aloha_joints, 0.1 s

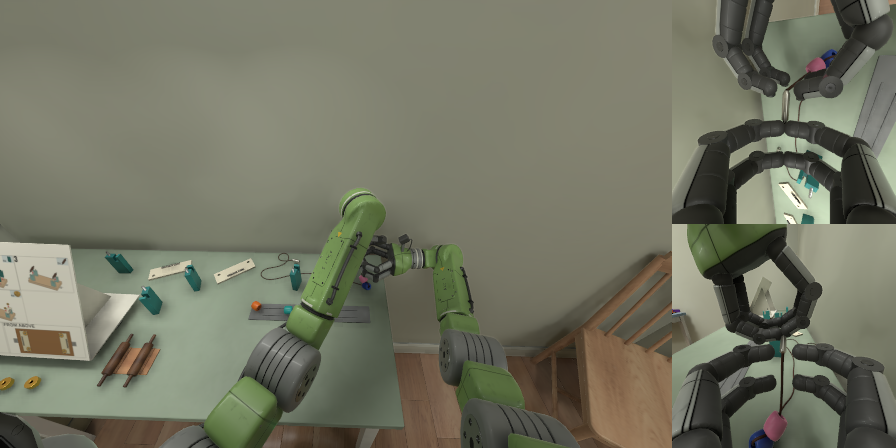R joints 11 33 14 41 132 -127 42, 610 -49 102, -1 100 -4, 100 1 0, 16, tips 19 -16 131, 18 16 131, -18 16 131, -18 -16 131. L joints -28 17 54 53 33 -136 70, 612 -2 122, 38 14 -91, -93 5 -38, 0, tips 18 7 130, 18 -7 130, -18 -6 129, -18 6 130. Torso joints 628. Base. Camera 119 1 663, 76 2 -66, 3 -100 0
[-0.496, 0.300, 0.936, 0.932, 0.569, -2.379, 1.229, 0.00, 0.018, 0.007, 0.130, 0.018, -0.007, 0.130, -0.018, -0.006, 0.129, -0.018, 0.006, 0.130, 0.189, 0.567, 0.246, 0.713, 2.309, -2.214, 0.732, 0.13, 0.019, -0.016, 0.131, 0.018, 0.016, 0.131, -0.018, 0.016, 0.131, -0.018, -0.016, 0.131, 0.628, 0.000, 0.000, 0.000]

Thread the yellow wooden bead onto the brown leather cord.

[-0.455, 0.259, 0.962, 0.957, 0.645, -2.343, 1.231, 0.00, 0.018, 0.005, 0.129, 0.018, -0.002, 0.127, -0.018, -0.002, 0.127, -0.018, 0.002, 0.128, 0.190, 0.569, 0.245, 0.712, 2.309, -2.214, 0.730, 0.12, 0.019, -0.015, 0.129, 0.018, 0.012, 0.129, -0.018, 0.012, 0.129, -0.018, -0.011, 0.129, 0.628, 0.000, 0.000, 0.000]
